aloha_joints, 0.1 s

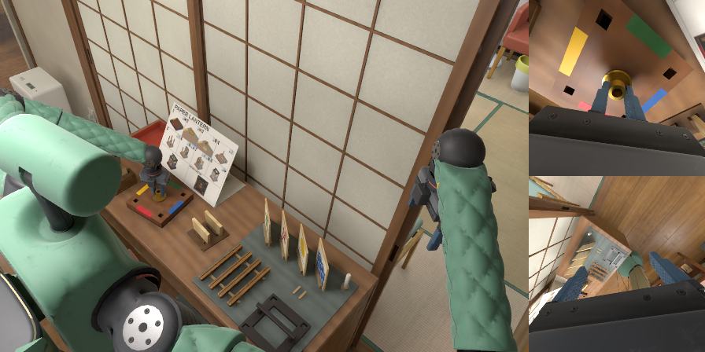R joints 111 74 -83 111 -74 113 -97, 618 -479 681, 0 0 -100, -67 -75 0, 110. L joints 63 78 -100 114 67 -59 74, 539 506 69, 0 0 -100, 52 -85 0, 27. Torso joints 850. Camera -52 -600 1392, 53 46 -71, 69 -73 4
[1.093, 1.366, -1.744, 1.987, 1.177, -1.033, 1.288, 0.24, 1.929, 1.292, -1.440, 1.943, -1.289, 1.967, -1.698, 1.00, 0.850]

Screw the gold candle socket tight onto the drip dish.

[1.132, 1.365, -1.784, 1.986, 1.185, -1.028, 0.818, 0.17, 1.931, 1.290, -1.439, 1.941, -1.288, 1.969, -1.698, 1.00, 0.848]
